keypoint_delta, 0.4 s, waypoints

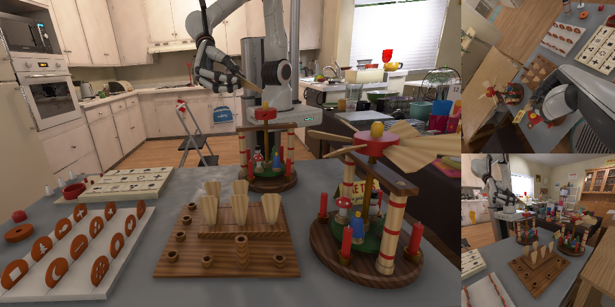R 14 39 721, 77 45 -44, -63 57 -52, 0, tips 22 53 176, 34 72 178, 9 74 177, -15 61 80, -31 60 72. Base. Camera 371, -3 35 94, 100 8 0

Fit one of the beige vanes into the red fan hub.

R484541569499454466496466467t501510497i498495498m499496498r500501500l501500500 B500500500
